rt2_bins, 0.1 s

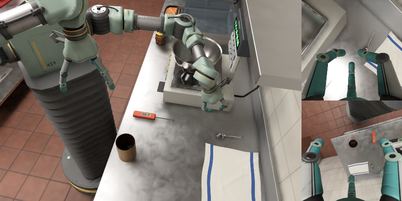R 382 33 458, 0 0 -100, 0 100 0, 142, tips 0 -82 147, 71 41 147, -71 41 147. L 537 517 148, 13 37 -92, 90 34 26, 36, tips 0 26 147, 22 -13 146, -22 -13 146. Camera 896 -75 912, -55 36 -76, 55 84 0

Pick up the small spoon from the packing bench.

0 128 128 128 128 128 128 0 128 128 128 128 128 128 128 128 128 139 128 114 124 114 144 191 128 128 128 128 128 128 128 128 128
